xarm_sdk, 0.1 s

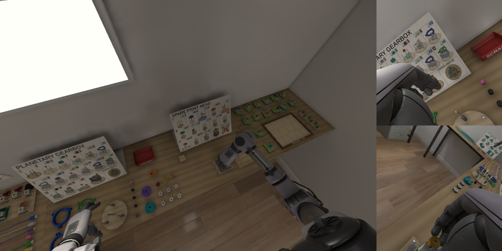R 321 -335 105, -1 0 -100, -19 98 0, 13, tips 15 31 124, 22 63 125, 5 56 125, -11 40 66, -27 37 60. L 369 320 220, 0 0 -100, -100 0 0, 96, tips 15 12 123, 26 -105 124, 5 -106 125, -16 -106 122, -40 -102 103. Base. Head -28 58. Camera 221 -32 910, 47 -25 -85, -47 -88 0
right.set_servo_cartesian([320.5, -334.7, 105.3, -180.0, -0.3, -169.3])
right.set_gripper_position(117)
right.move_thumb(14.6, 31.3, 124.1)
right.move_index(21.9, 62.8, 125.2)
right.move_middle(5.0, 56.2, 125.5)
right.move_ring(-11.3, 40.3, 66.1)
right.move_little(-27.0, 37.4, 59.6)
left.set_servo_cartesian([369.4, 319.6, 219.9, -180.0, 0.0, -90.0])
left.set_gripper_position(850)
left.move_thumb(15.0, 12.0, 123.1)
left.move_index(25.9, -105.4, 124.4)
left.move_middle(5.0, -106.2, 125.3)
left.move_ring(-16.1, -106.3, 121.7)
left.move_little(-39.7, -102.0, 103.2)
base.move(0.0, 0.0, 0.0)
head.move(-28.0, 58.0)

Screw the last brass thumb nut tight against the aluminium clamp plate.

right.set_servo_cartesian([320.4, -335.0, 105.3, -180.0, -0.4, -169.3])
right.set_gripper_position(0)
right.move_thumb(15.5, 37.7, 122.2)
right.move_index(21.9, 59.3, 124.2)
right.move_middle(5.0, 55.5, 123.6)
right.move_ring(-11.3, 40.3, 63.2)
right.move_little(-27.0, 37.5, 57.6)
left.set_servo_cartesian([369.3, 319.5, 219.9, -180.0, 0.0, -90.0])
base.move(0.1, 0.0, 0.0)
